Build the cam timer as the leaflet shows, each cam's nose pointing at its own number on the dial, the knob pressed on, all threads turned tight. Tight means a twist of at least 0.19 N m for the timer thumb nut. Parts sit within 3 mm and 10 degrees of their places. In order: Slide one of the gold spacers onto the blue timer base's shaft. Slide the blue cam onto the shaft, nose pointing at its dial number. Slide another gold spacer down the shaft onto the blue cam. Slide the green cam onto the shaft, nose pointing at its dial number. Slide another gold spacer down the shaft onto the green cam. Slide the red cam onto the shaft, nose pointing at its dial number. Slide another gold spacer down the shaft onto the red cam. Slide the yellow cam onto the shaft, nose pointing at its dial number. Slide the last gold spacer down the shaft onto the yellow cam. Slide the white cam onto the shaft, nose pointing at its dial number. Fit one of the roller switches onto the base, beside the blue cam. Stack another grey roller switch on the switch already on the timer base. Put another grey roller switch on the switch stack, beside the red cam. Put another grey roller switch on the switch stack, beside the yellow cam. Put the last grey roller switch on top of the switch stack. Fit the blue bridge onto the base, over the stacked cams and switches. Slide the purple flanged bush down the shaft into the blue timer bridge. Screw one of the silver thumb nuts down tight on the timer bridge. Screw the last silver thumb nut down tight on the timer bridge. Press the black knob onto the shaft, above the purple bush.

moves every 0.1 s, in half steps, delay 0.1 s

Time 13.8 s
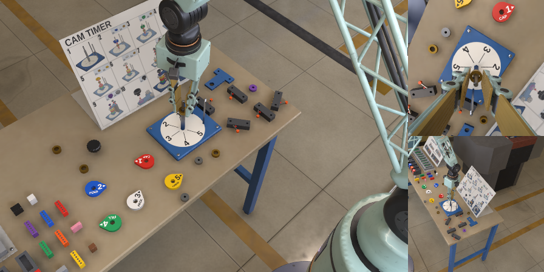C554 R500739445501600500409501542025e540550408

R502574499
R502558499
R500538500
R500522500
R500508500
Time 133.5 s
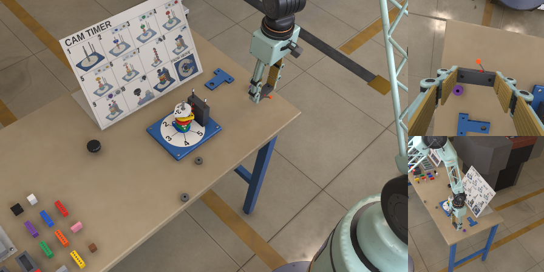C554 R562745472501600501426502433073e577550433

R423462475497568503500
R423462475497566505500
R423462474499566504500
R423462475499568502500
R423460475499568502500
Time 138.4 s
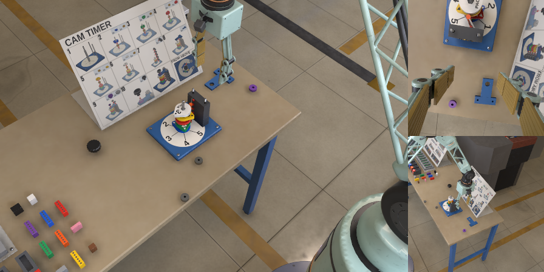C554 R522729479500600498430501571090e561549423

R548568600504496499500
R541560586
R531550568506498500500
R521542548
R516538533
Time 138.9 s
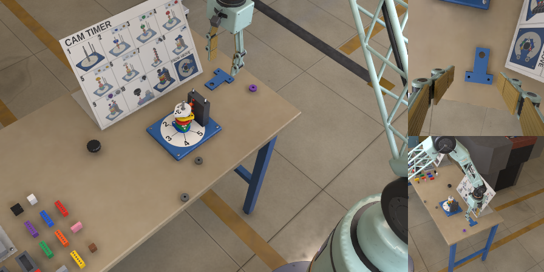C554 R533745503500600497428502570090e564565444

R507534517
R502528506
R500516500
hold
hold
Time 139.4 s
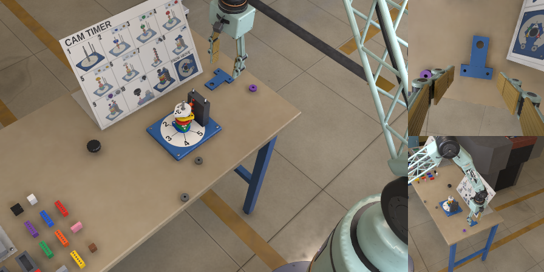C554 R535753507500600499428501570090e564571449

hold
R500510500
R500522500
R500534500
R498536501
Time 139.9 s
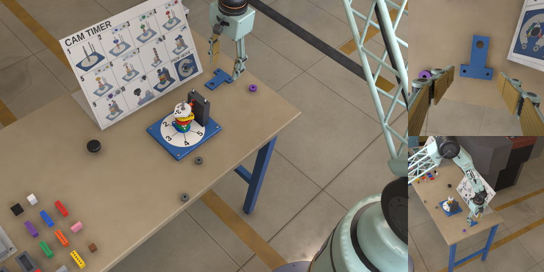C554 R535755507500600500428500570090e563572449

R498530501
R500520500
R502510499
hold
hold
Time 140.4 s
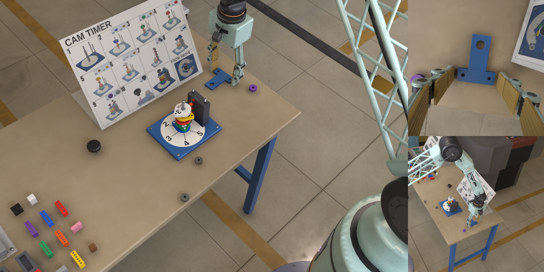C554 R535762507500600500428500570090e562576453

R498500501500500500475
hold
R500500500
hold
hold
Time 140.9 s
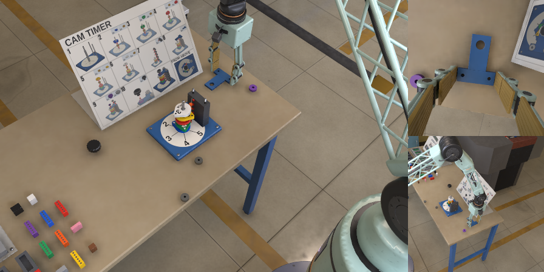C554 R535762507500600500428500570075e562576453

hold
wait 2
R499480498
R499456496
R494420487
R488396474
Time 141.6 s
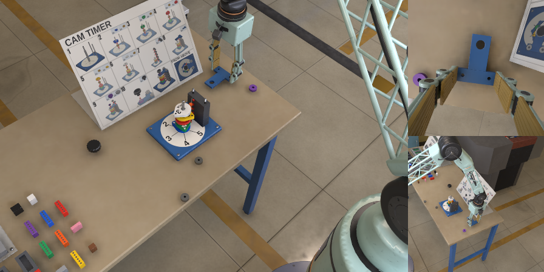C554 R535758507500600500428500570075e563573450

R477386446
R466398423498502499500
R455422401498504499500
R448436386496504499500
R445444381496504499500
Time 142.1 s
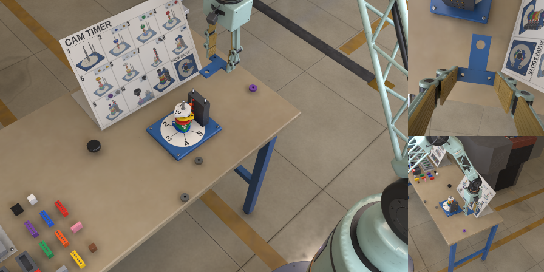C554 R528732492500600502429498571075e564553430

R447448382494504500500
R453456393494504500500
R459468408
R468486428494502502500
R475502447
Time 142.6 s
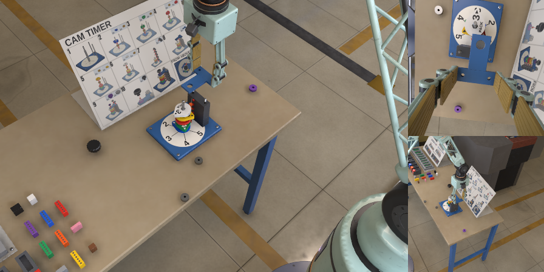C554 R515720463500600502432498573075e559540408

R485516471
R495524489
R499518498
R500508500498502501500
hold
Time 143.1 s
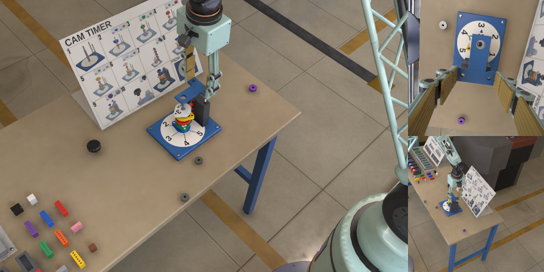C554 R512723456500600500432500573075e556541406

hold
R502510499
R502520499
R500528500
R500526500
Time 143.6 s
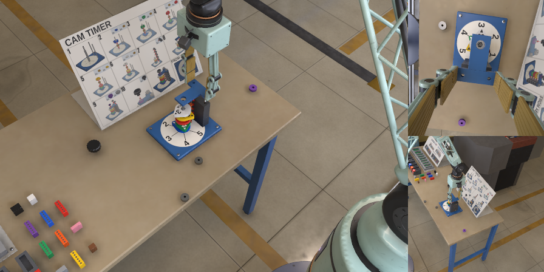C554 R512725456500600500433500574075e555542407

R500528500
R500528500
R500524500
R500518500
R500510500
